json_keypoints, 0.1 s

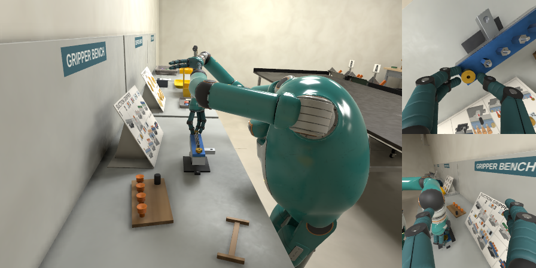R 523 -285 379, 24 96 -13, 97 -24 3, 126, tips 0 -75 146, 12 74 147, -12 74 147. L 429 -130 124, -2 15 -99, 39 91 13, 28, tips 0 23 146, 12 -22 147, -12 -22 147. Base. Camera 222 1000 536, 15 -93 -35, -98 -18 5
{"right": {"points": [494.2, -400.9, 394.1, 452.2, -268.0, 376.3, 594.0, -302.9, 381.4], "thumb": [0.0, -74.9, 145.6], "index": [11.5, 73.6, 146.7], "middle": [-11.5, 73.6, 146.7]}, "left": {"points": [431.2, -147.3, 242.6, 438.1, -107.4, 127.1, 419.4, -151.7, 120.9], "thumb": [0.0, 23.3, 145.7], "index": [11.5, -22.1, 146.6], "middle": [-11.5, -22.4, 146.7]}, "base": [0.0, 0.0, 0.000]}

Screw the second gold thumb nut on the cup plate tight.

{"right": {"points": [494.2, -400.7, 394.0, 452.1, -267.8, 376.3, 593.9, -302.6, 381.3]}, "left": {"points": [430.8, -147.3, 241.5, 431.2, -105.9, 126.3, 425.8, -153.6, 119.3], "thumb": [0.0, 23.6, 145.7], "index": [11.5, -21.6, 146.9], "middle": [-11.5, -22.7, 146.8]}, "base": [-0.1, 0.0, 0.000]}
